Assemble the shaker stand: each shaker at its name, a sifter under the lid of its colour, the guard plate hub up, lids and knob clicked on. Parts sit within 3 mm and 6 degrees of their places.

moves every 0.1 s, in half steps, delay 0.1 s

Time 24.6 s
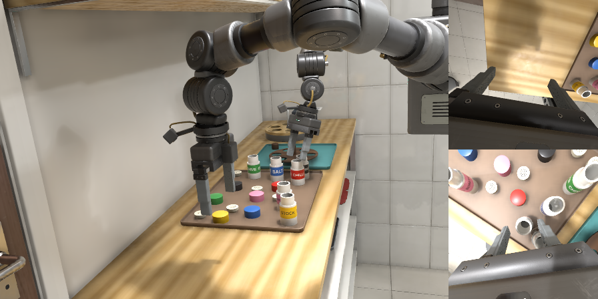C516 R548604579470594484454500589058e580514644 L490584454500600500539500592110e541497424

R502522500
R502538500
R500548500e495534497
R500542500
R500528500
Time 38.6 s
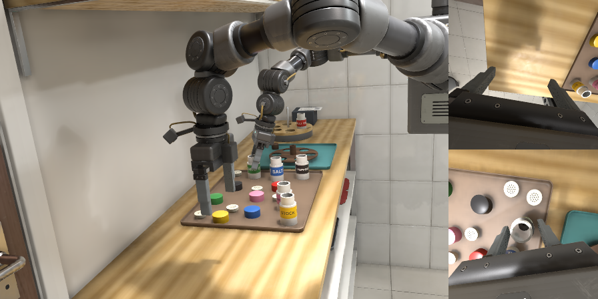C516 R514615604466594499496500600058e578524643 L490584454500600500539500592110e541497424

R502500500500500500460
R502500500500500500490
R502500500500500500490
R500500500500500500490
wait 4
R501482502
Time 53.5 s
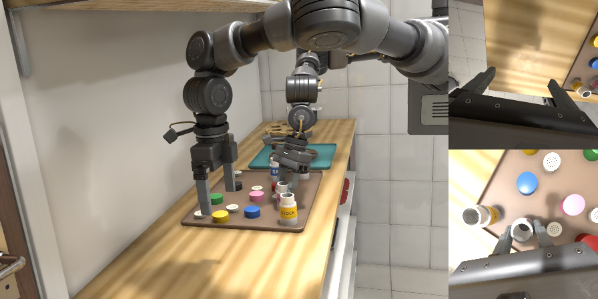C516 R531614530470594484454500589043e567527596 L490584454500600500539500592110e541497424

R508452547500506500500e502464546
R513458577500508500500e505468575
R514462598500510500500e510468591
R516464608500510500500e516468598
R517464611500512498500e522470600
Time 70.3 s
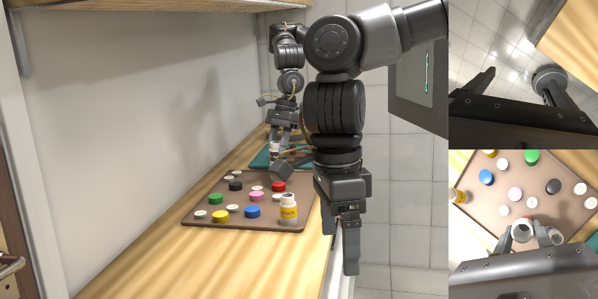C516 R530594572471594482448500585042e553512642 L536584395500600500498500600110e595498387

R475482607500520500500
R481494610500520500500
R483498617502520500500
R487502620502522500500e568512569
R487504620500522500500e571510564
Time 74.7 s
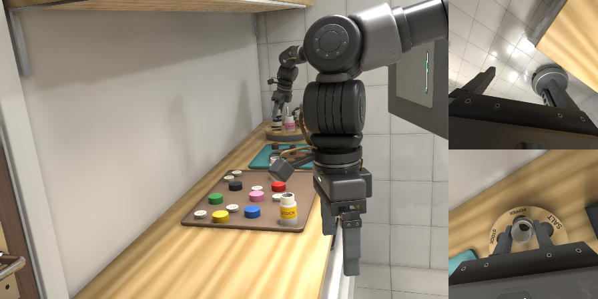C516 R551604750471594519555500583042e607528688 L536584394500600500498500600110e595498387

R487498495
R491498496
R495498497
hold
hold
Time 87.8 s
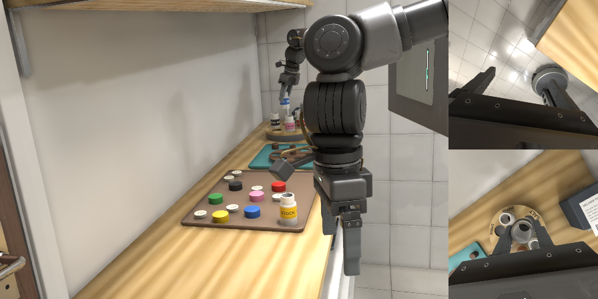C516 R562587756473594521562500578043e610520688 L536584394500600500498500600110e595497387

R503568503
R502564500
R500546500500500502500
R500528498
R500516498
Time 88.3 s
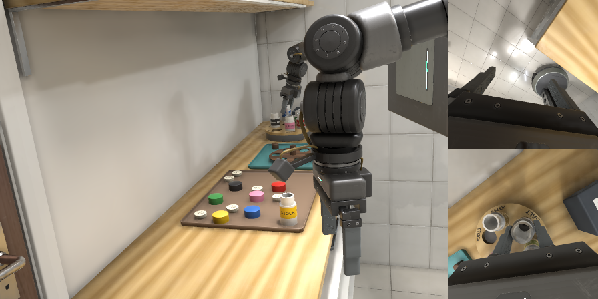C516 R563602757473594522563500578043e612527689 L536584395500600500498500600110e595497387

R500510498
R500504500
R500502500
hold
hold
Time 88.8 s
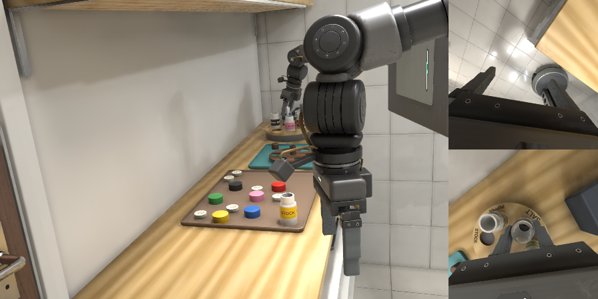C516 R563604757473594522563500578043e612528689 L536584395500600500498500600110e595497387

hold
hold
R500500500
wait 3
R500500498
R500502500
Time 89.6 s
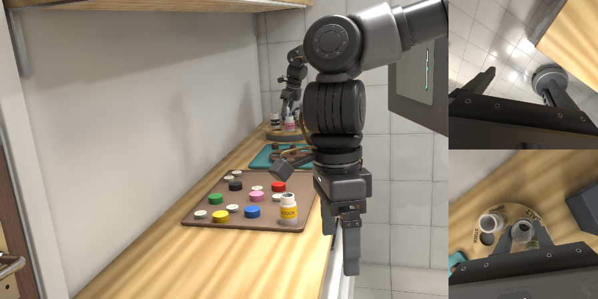C516 R563604757473594522563500578043e612528689 L536584394500600500498500600110e595497387

R500504500
R500506500
R500508500
R500510500
R500510500
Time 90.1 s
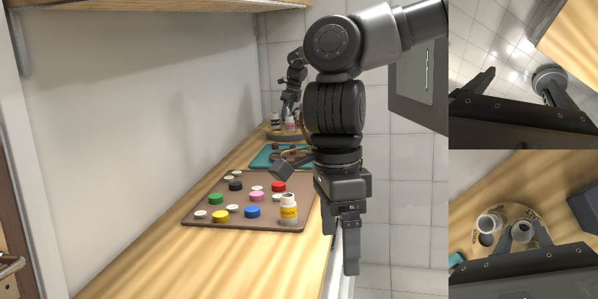C516 R563606757473594521563500578043e612529689 L536584394500600500498500600110e595497387

R500510498
R500508500
R502506500
hold
hold
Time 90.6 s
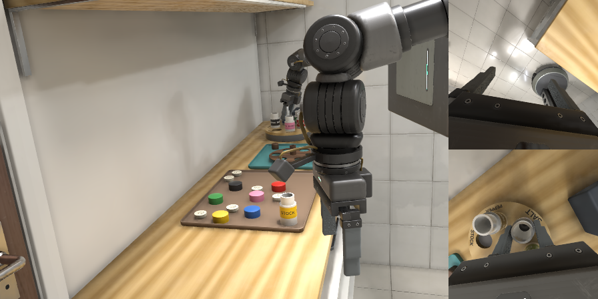C516 R563608757473594522562500578043e612530689 L536584394500600500498500600110e595497387

hold
R500502500498500500510
hold
hold
hold
hold
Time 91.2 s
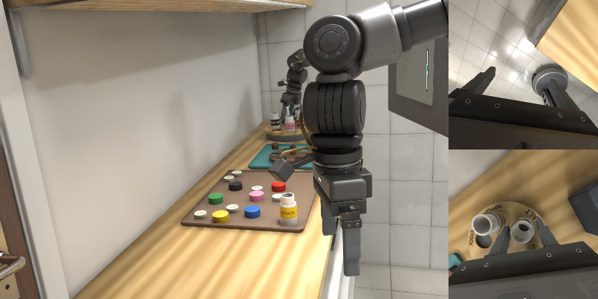C516 R563609757473594521562501578053e611530689 L536584394500600500498500600110e595497387

hold
hold
R500478498
R500456498
R499438498
R494434490500500500505
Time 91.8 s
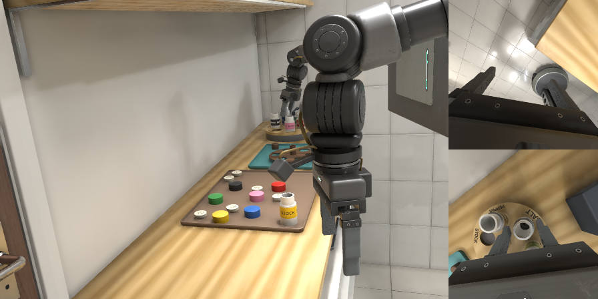C516 R563603757473594521562501578053e611528689 L536584395500600500498500600110e595497387

R478448472500496498500
R464470451500490498500
R446488430500486500500
R435496415500486500500
R426500405500484500500
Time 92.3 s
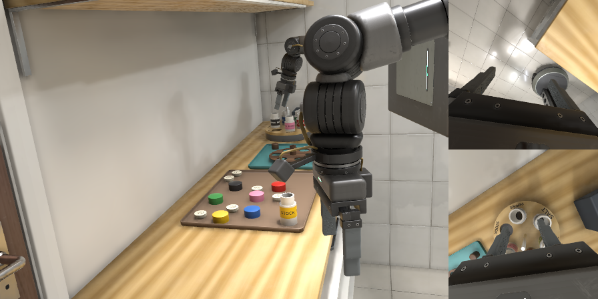C516 R554594746472594520557500582058e616525690 L537584394500600500498500600110e595497387

R426500403500484500500
R426502401498482500500
R428502401498482501500
R432504404498484501500
R434502403500484500500
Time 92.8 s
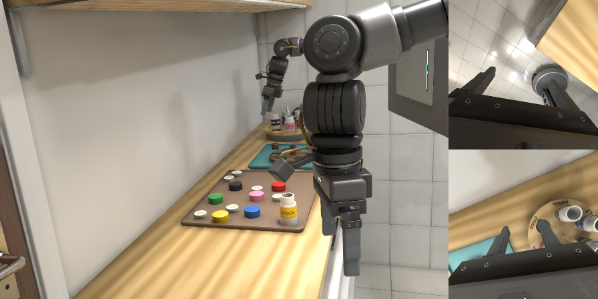C516 R535594721469594515544500590058e614525689 L536584394500600500498500600110e595497387

R438502397500484500500e461488489 Le500500500
R443502392500482500500
R447500391498482501500
R453502393498482500500
R453502393498482500500
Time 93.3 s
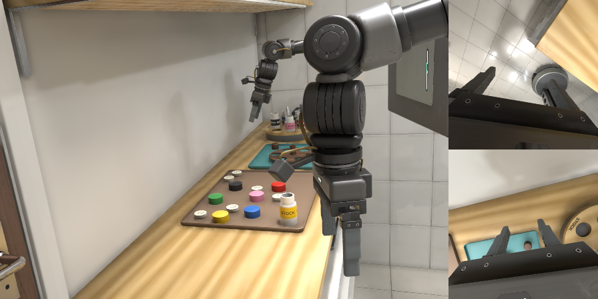C516 R520595694467594511531500595058e604523687 L536584394500600500498500600110e595497387

R453502391500482500500
R456502389500484500500
R458502388500484500500e445494473
R465502387498484500500e447488471
R469502384498482500500
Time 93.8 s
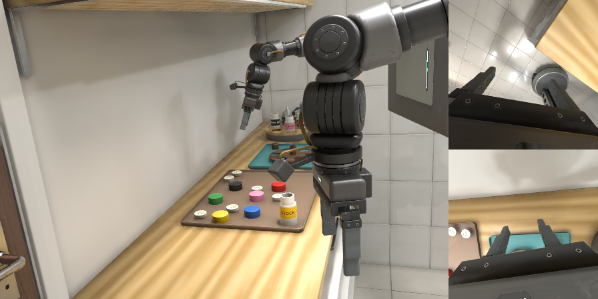C516 R509595666466594506516500599058e591522681 L536584394500600500498500600110e595497387

R476502384500482500500
R480500382500482500500
R484502383500484500500
R486502382498484500500
R489502380498484500500e445494452
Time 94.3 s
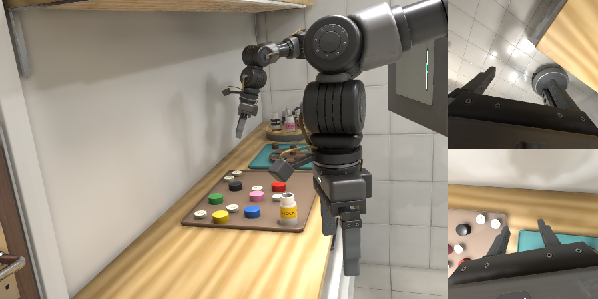C516 R503596635466594501501500600058e576521672 L536584394500600500498500600110e595497387

R491502381500482500500e443492446
R497502380500482500500e444492442
R501500381500484500500
R509502381500484500500
R513502382500482500500
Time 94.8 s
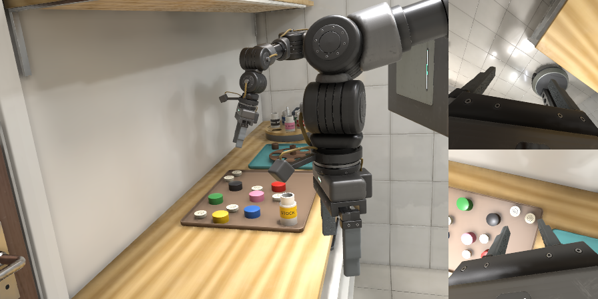C516 R502596605466594496486500599058e562520657 L536584394500600500498500600110e595497387

R519502383498482500500
R519502381498484500500e456496426
R521502384500484500500e458492423
R521500382500482500500e460488415
R525502385500484500500e465476410
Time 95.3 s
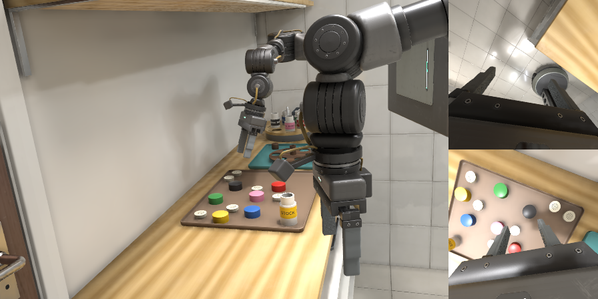C516 R507597574467594490472500596058e549519639 L536584394500600500498500600110e595497387

R531502384500484500500e470476409
R536500387500484500500e474492410
R542500389498482500500e478502409
R544502389498482500500e483500406
R546504392500482500500
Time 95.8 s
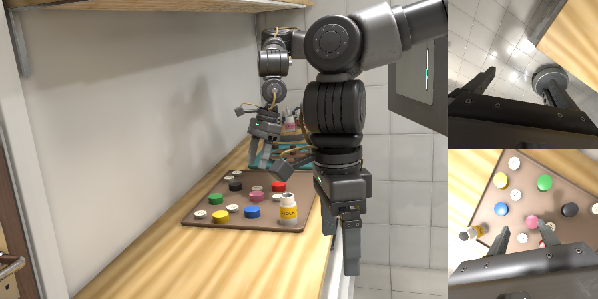C516 R515597545469594485458500591058e542516615 L536584394500600500498500600110e595497387

R546502392500484500500
R548502390500484500500
R547502396500484502500
R540502407498486501500e507498417
R531508429498488500500
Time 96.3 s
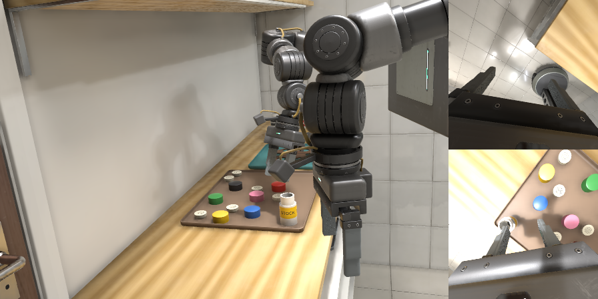C516 R527598517471594481445500583058e540517590 L536584394500600500498500600110e595497387

R522516448500492500500
R512520474500496500500
R505522489
R500516500
R500510500
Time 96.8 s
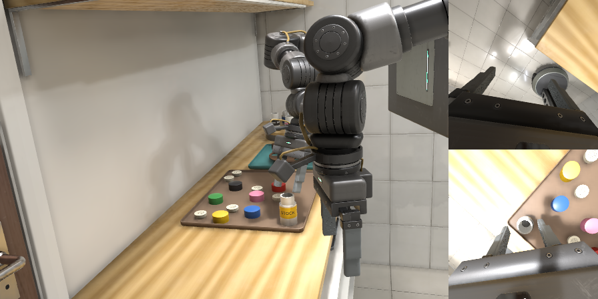C516 R531603508472594480441500581058e541519579 L536584394500600500498500600110e595497387

R500504502
hold
hold
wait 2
R500510500
R500522500
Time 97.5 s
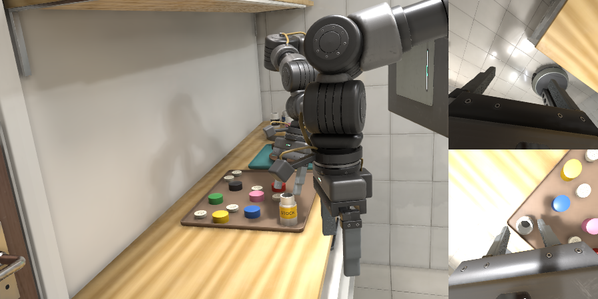C516 R531604508472594480441500581058e541521579 L536584394500600500498500600110e595497387

R500540502
R500548502
R500544502
R500528502
R500516502
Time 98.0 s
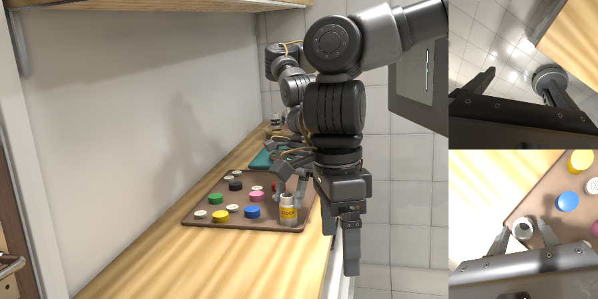C516 R531613508472594480441500581058e541528579 L536584394500600500498500600110e595497387

R500508500
hold
hold
R502500500500500500460
R502500500500500500460
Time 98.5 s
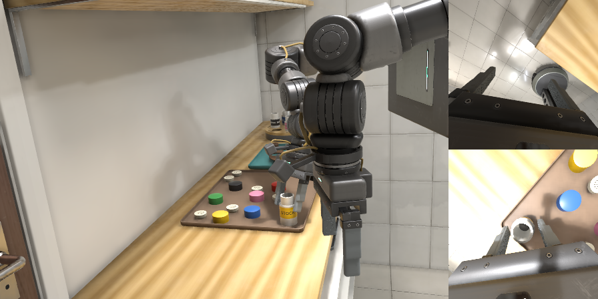C516 R531615508472594480441500581058e541529579 L536584394500600500498500600110e595497387

R500500500500500500460
R500498500500500500460
R500498500500500500490
R500498500500500500490
R500500502500500500490
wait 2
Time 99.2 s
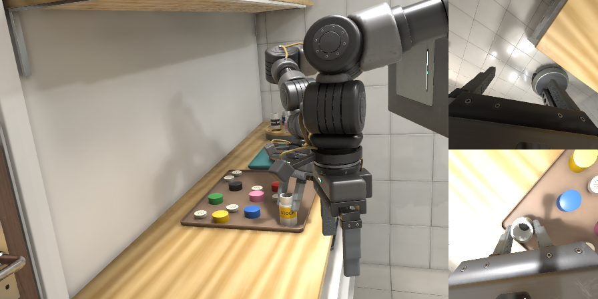C516 R531615508472594480441500581041e541529579 L536584394500600500498500600110e595497387

hold
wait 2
R500482502
R499464506
R494458519500504500500e496466516
R489466539500510500500e495468530
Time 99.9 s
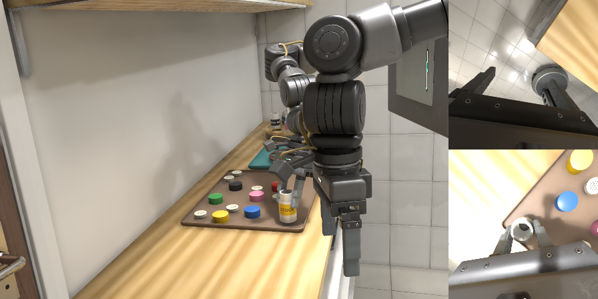C516 R530612509472594480441500581041e541527579 L536584394500600500498500600110e595497387

R476478568500518500500e493476556
R468488593500524500500
R463494608500526500500
R462494612500526500500
R461494614500528500500
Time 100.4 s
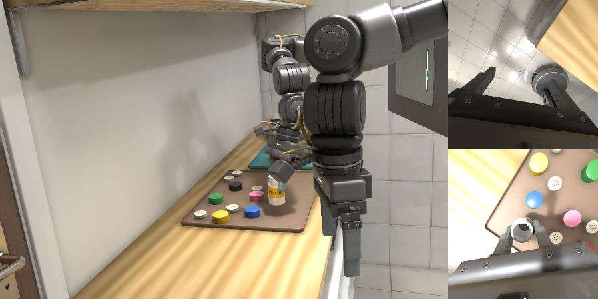C516 R524606527469594484455500589041e539522594 L536584394500600500498500600110e595497387

R462494610500528500500e508490588
R464494611500528500500e513486587
R469494608500526500500
R475494609500526500500
R480494612502526500500
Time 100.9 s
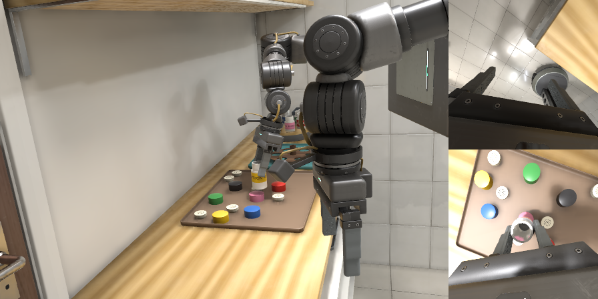C516 R515605555467594492477501597041e542520618 L536584394500600500498500600110e595497387

R484494615502526500500
R486496616500528500500e534492584
R485496618500528500500
R487494618500528500500
R491494617500528500500
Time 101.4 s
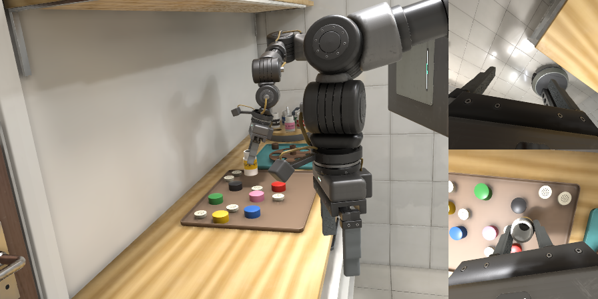C516 R510604585466594500501500600041e550520640 L536584394500600500498500600110e595497387

R496494616500528500500
R500496617502528500500e548492567
R504496618502528500500
R508494617500526500500
R510494615500526500500
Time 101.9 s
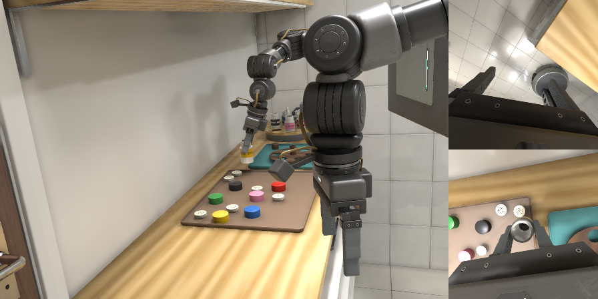C516 R509603615467594509526500597041e562519658 L536584394500600500498500600110e595497387

R512494618500528500500
R514496616500528500500
R518496617500528500500e555500546
R522496616502528500500e556494542
R527494613502528500500
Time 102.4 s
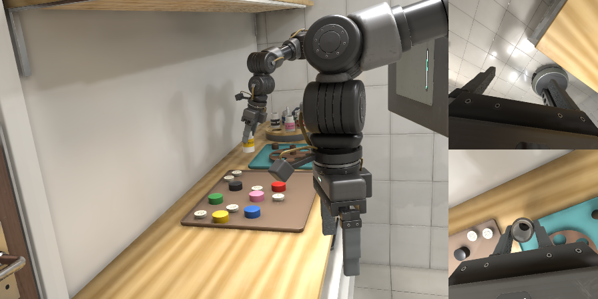C516 R513602645470594516549500587041e577520672 L536584394500600500498500600110e595497387

R532494612500528500500
R533494612500528500500
R536494611500528500500
R538494611502528500500
R540494612502526500500
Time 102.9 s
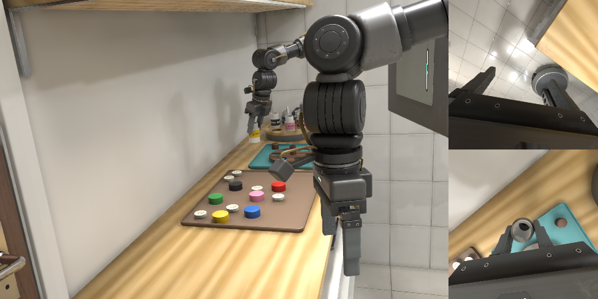C516 R521601674475594523569501573041e591521681 L536584394500600500498500600110e595497387

R545496609502526500500
R549496608500528500500e545498517
R550494604500528500500
R552494602502528500500
R557494601502528500500
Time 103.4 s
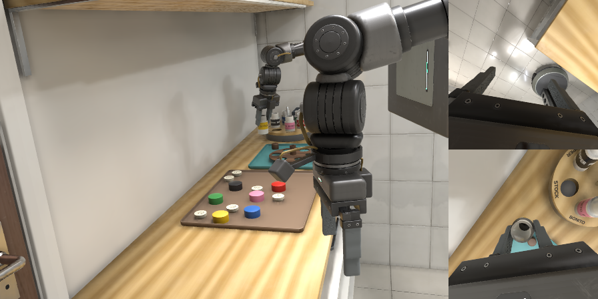C516 R532600702481594528584501554041e604522686 L537584394500600500498500600110e595497387

R557496601502528500500
R552494596500526500500
R546496587500524498500
R533504561502518499500
R522514540502510500500
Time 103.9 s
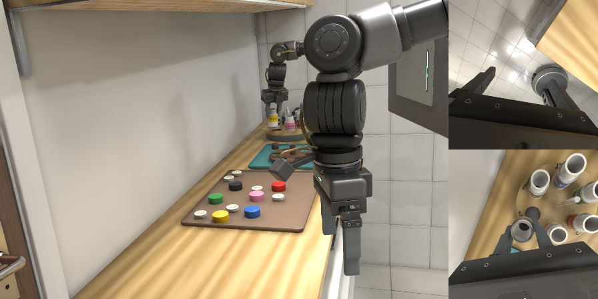C516 R546599727489594532594500533041e610524688 L537584395500600500498500600110e595497387

R510520519502504500500
R504520507
R502514500
R498508500
R499506498
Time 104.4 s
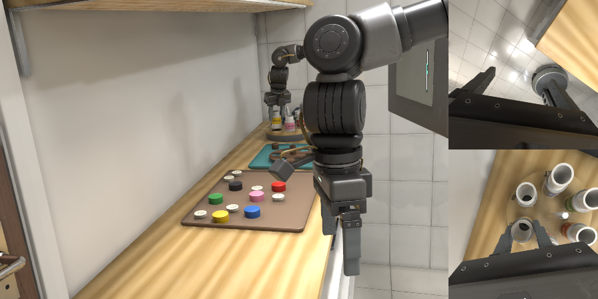C516 R549603733490594533596500528041e610525689 L536584394500600500498500600110e595497387

hold
hold
R500500500
hold
hold
